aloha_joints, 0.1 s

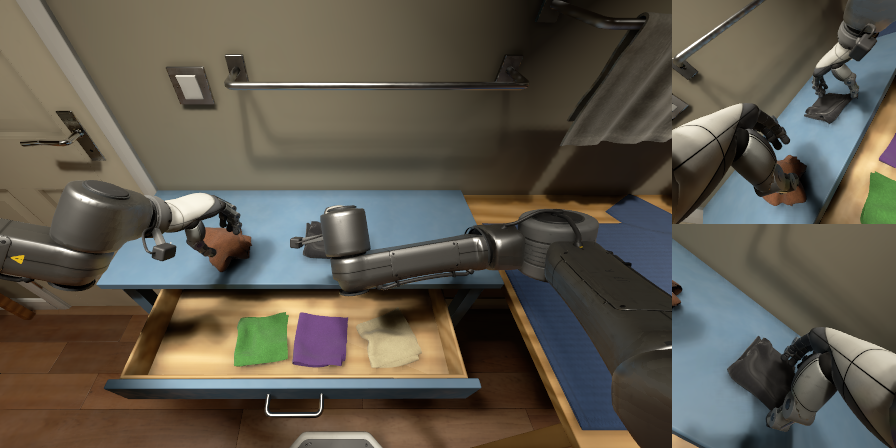R joints 60 32 -82 119 18 -93 98, 576 6 872, 12 1 -99, 99 2 12, 80, tips 11 3 134, 25 99 135, 7 99 135, -12 100 132. L joints 98 86 -133 139 2 -33 99, 508 236 963, 12 -6 -99, -88 46 -14, 47, tips 13 -19 134, 25 -82 135, 7 -82 135, -11 -83 131. Torso joints 715. Base. Head 0 47. Camera 135 1 1413, 68 0 -73, 0 -100 0
[1.714, 1.497, -2.318, 2.433, 0.028, -0.569, 1.726, 0.45, 0.013, -0.019, 0.134, 0.025, -0.082, 0.135, 0.007, -0.082, 0.135, -0.011, -0.083, 0.131, 1.044, 0.554, -1.429, 2.076, 0.311, -1.616, 1.713, 0.77, 0.011, 0.003, 0.134, 0.025, 0.099, 0.135, 0.007, 0.099, 0.135, -0.012, 0.100, 0.132, 0.715, 0.000, 0.000, 0.000, -0.001, 0.820]

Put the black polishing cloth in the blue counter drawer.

[1.717, 1.497, -2.319, 2.434, 0.031, -0.569, 1.724, 0.45, 0.013, -0.020, 0.134, 0.025, -0.082, 0.135, 0.007, -0.082, 0.135, -0.011, -0.083, 0.131, 1.044, 0.532, -1.464, 2.109, 0.270, -1.671, 1.760, 0.83, 0.010, -0.001, 0.134, 0.025, 0.103, 0.135, 0.007, 0.103, 0.135, -0.012, 0.105, 0.132, 0.714, 0.000, 0.000, 0.000, -0.003, 0.821]
